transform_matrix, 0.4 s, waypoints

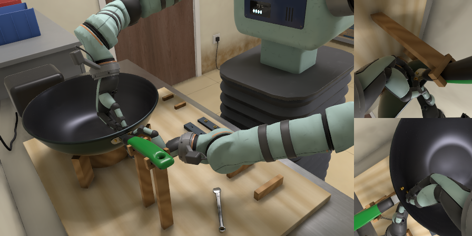R 577 -19 1017, 1 88 -47, 26 -45 -85, 0, tips 12 37 104, 18 43 105, 4 41 104. L 576 -2 1004, 40 -72 56, -37 43 82, 5, tips 15 -26 90, 16 -51 91, 6 -36 58. Base. Camera 831 485 1397, -52 -65 -56, -75 66 -7
right matrix: 0.967 0.256 0.007 0.577 0.113 -0.452 0.885 -0.019 0.229 -0.854 -0.466 1.017; gripper: 0.000; thumb: 0.012 0.037 0.104; index: 0.018 0.043 0.105; middle: 0.004 0.041 0.104
left matrix: 0.838 -0.369 0.403 0.576 0.539 0.434 -0.722 -0.002 0.091 0.822 0.563 1.004; gripper: 0.005; thumb: 0.015 -0.026 0.090; index: 0.016 -0.051 0.091; middle: 0.006 -0.036 0.058
base: 0.000 0.000 0.000

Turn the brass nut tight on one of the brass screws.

right matrix: 0.967 0.255 0.006 0.577 0.114 -0.452 0.885 -0.017 0.229 -0.854 -0.466 1.016; thumb: 0.013 0.042 0.102; index: 0.017 0.038 0.103; middle: 0.004 0.040 0.104
left matrix: 0.866 -0.085 0.493 0.578 0.474 0.458 -0.752 -0.001 -0.162 0.885 0.437 1.004; gripper: 0.006; index: 0.015 -0.053 0.091; middle: 0.006 -0.036 0.062
